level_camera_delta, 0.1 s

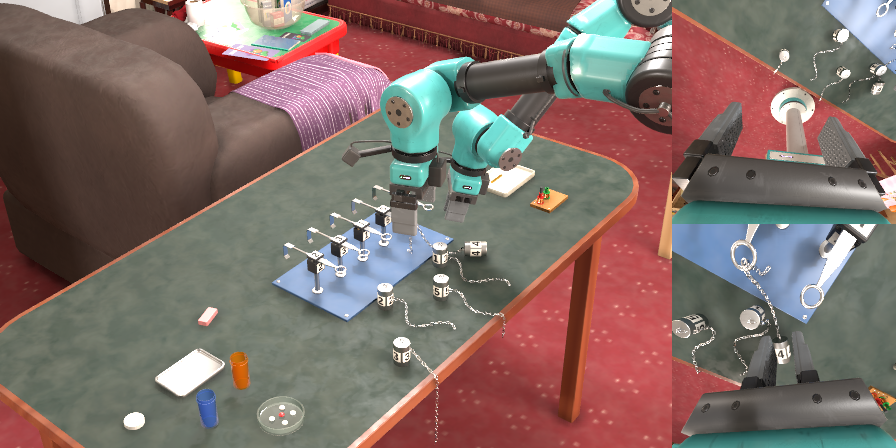R 196 1042 1656, -22 97 1, 4 -1 100, 23. L 90 817 1308, 0 100 0, 35 0 94, 94. Camera 1140, -2 54 84, 100 4 0

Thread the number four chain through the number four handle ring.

R504511488500500496492 L500500500
